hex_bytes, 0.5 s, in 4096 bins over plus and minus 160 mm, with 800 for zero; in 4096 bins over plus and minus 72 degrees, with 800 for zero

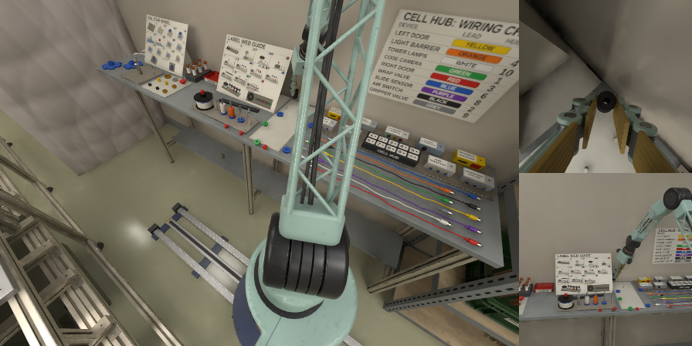R 202 532 1013, -3 90 43, 100 0 8, 26. Base. Camera 612, 0 77 63, 100 0 0

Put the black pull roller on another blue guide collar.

67D6314B787A7FC706E8E800800800
